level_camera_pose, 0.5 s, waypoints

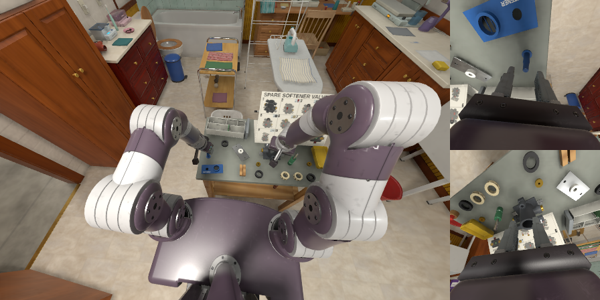R 243 595 367, 13 94 32, -93 0 37, 32. L -98 696 440, 14 94 32, -92 0 40, 44. Base. Camera 774, 0 85 53, 100 0 0
R561649342513594532407500537032 L475674360514594532408500540044 B500500500

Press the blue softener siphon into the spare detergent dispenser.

L476680360514594532408500540044
